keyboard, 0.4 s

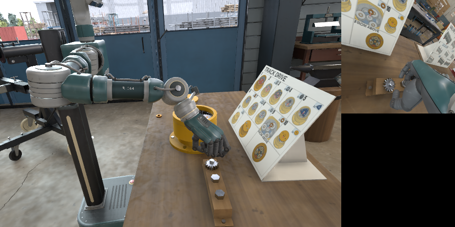R 96 372 515, 0 100 1, 86 0 -52, 19, tips 16 23 107, 17 71 108, 6 43 74, -10 40 66, -21 39 60. Base. Camera 453, -2 40 92, 100 6 0

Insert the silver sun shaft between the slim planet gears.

> d7 f26 w2 x11 thumb 1 5 -1 index 1 -5 -2 middle 0 -1 -1 ring 0 0 -1 little 0 -1 -1
